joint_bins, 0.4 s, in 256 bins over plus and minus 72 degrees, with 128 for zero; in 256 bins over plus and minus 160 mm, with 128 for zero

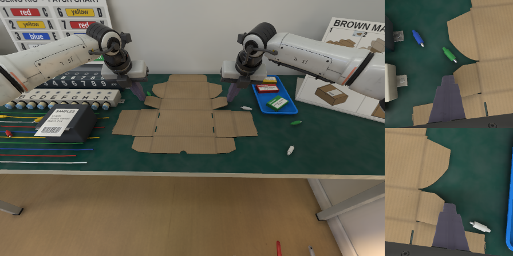R joints 87 29 -89 72 -105 73 -131, 653 -177 841, 35 4 -94, -7 -99 -7, 0. L joints 86 25 -86 63 -102 72 -144, 675 167 841, 34 -9 -94, -6 -100 7, 0. Torso joints 276. Base. Head -3 49. Camera 148 -4 1242, 66 -3 -75, -5 -100 0

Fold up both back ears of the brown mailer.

129 127 132 127 133 127 129 0 129 127 132 128 133 128 130 1 128 128 128 128 128 128
